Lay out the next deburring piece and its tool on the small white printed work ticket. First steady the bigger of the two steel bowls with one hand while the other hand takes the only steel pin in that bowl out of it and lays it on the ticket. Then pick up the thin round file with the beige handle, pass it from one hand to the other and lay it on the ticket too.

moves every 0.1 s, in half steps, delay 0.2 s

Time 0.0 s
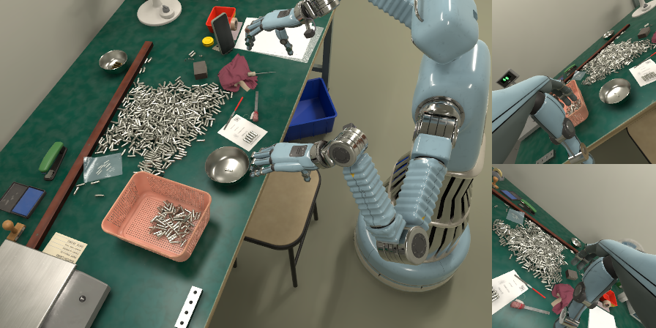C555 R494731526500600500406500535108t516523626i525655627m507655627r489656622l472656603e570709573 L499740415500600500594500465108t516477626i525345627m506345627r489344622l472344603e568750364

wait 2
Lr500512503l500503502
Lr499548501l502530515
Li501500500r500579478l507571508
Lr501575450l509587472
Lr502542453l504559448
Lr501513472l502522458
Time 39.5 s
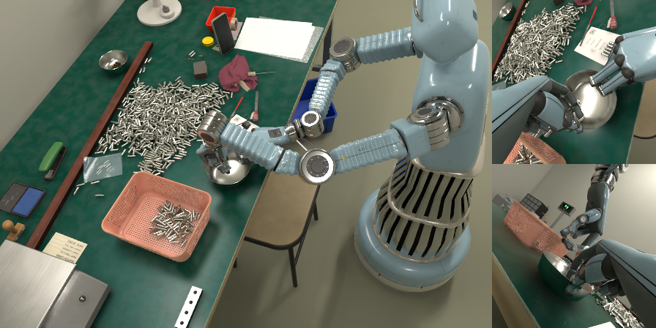C555 R470798467453587489415452480000t517577624i525593625m507595625r490564558l478563551e559762546 L454781448531583454546444431004t516424626i526403628m507403627r491436558l478438551e521740416

L493472568507504505500
L501478583511504508500
L509486593515504510500
L517496596518504511500
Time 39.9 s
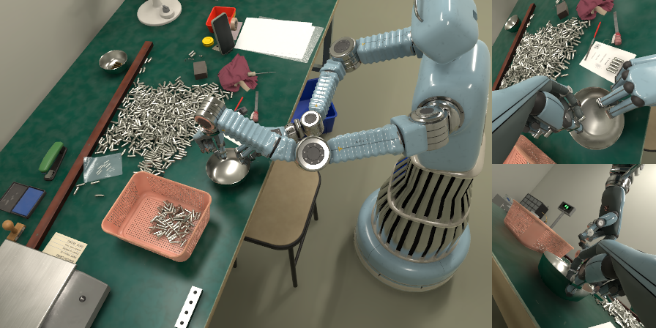C555 R470798467453587489415452480000t517577624i525593626m507595625r490564558l478563551e559762546 L452776461528585456546448428004t516424626i526403628m507403627r491436558l478438551e519737424

L523506595518504511500
L526514593518504511500
L528520592519504509500
L533530586519506509500e508544501
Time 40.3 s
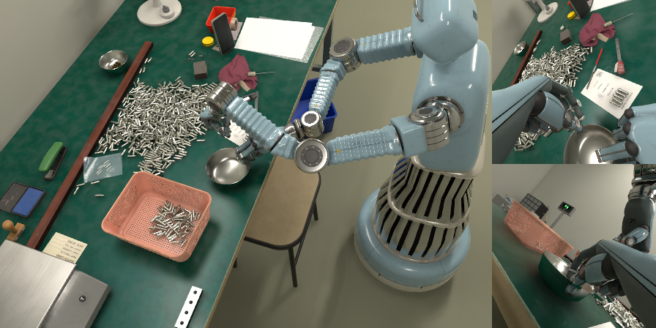C555 R470798467453587489415452480000t517577624i525593626m507595625r490564558l478563551e559762546 L456776485518593469547464420004t516424626i526403628m507403627r491436558l478438551e519745428

L535538583519506509500
L535552572517504509500
L532562564515502508500
L527566545
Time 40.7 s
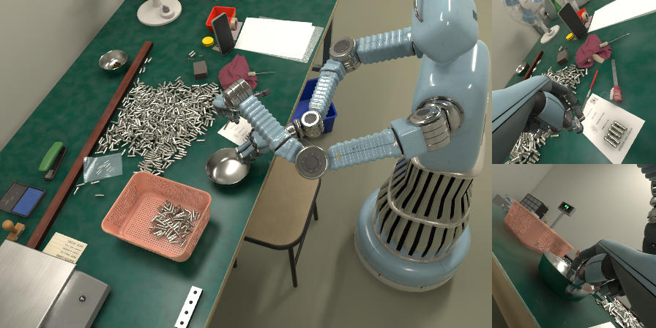C555 R470798467453587489415452480000t517577624i525593626m507595625r490564558l478563551e559762546 L463785504510598480546478414004t516424626i526403628m507403627r491436558l478438551e521756429

L520562527504502501500
L512554514
L505542505
L502528500
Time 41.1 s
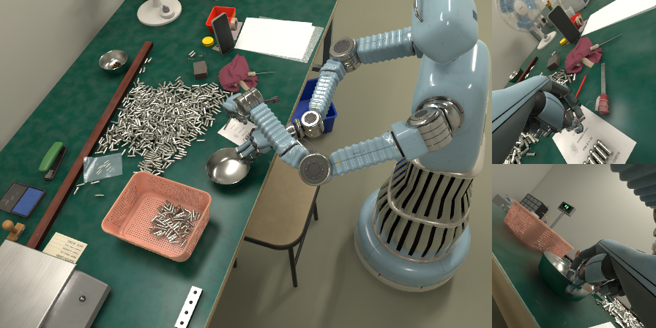C555 R470798467453587489415452480000t517577624i525593626m507595625r490564558l478563551e559762546 L467799512508598484545482413004t516424626i526403628m507403627r491436558l478438551e525765430

L502518500
L502508500
hold
hold
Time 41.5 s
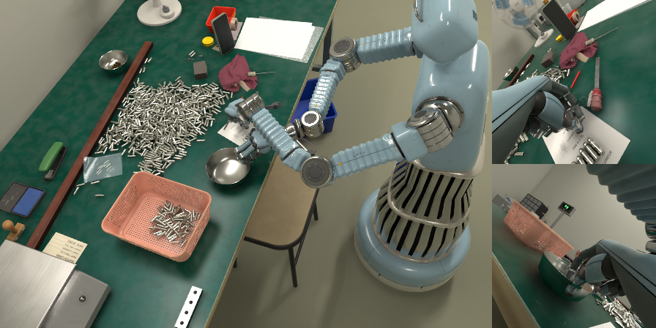C555 R470798467453587489415452480000t517577624i525593626m507595625r490564558l478563551e559762546 L467804512509598484545482413004t516424626i526403628m507403627r491436558l478438551e526767430

Lt501497499i500502499
Lt500499500i500501500m500501500
Lt500501500i500499500m500499500
L500498500t500503500i500496500m500496500
Lt500504502i500494500m500494500
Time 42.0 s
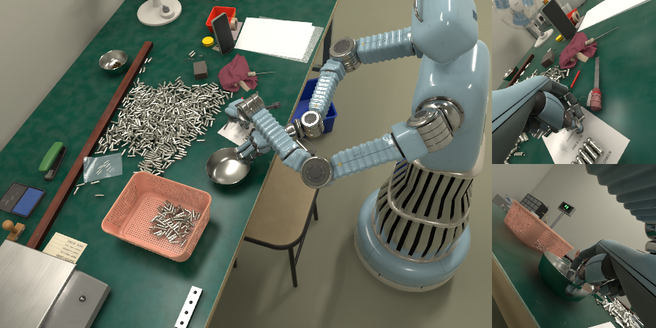C555 R470798467453587489415452480000t517577624i525593626m507595625r490564558l478563551e559762546 L467804512508598485545482413006t516425627i526403628m507403627r491436558l478438551e526767430

Lt500500501m500496500
Lt500501499i500495500m500495500r500499504l501501504
Lm500496500r500501505
Lr500503506l501501508
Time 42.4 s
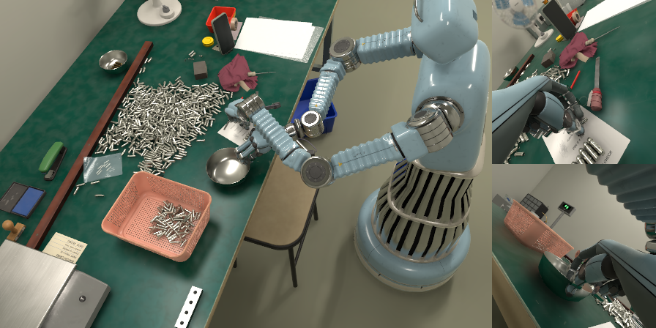C555 R470798467453587489415452480000t517577624i525593626m507595625r490564558l478563551e559762546 L467804512508598485545482413014t516428628i526397628m507398627r491436558l478438551e526767430

Lr500501507l501500505
Lr500500506l501499504
Lr500499505l501500502
Ll501500502
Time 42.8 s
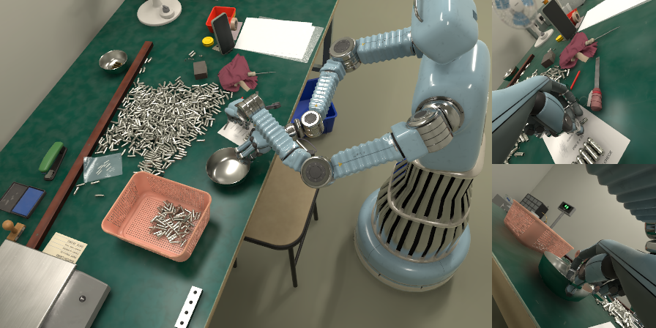C555 R470798467453587489415452480000t517577624i525593626m507595625r490564558l478563551e559762546 L467804512508598485545482413017t516428626i526394628m507394627r491438567l479439559e526767430

Rt501510498m499496499 L502496500r499500503
Rt500501502i500499500m500499500l501500500 L500484498l501500502
Rt500499500i500501500m500501500l500500501 L498468498
Rt500496500i500503500m500503500l499500500 L497448493
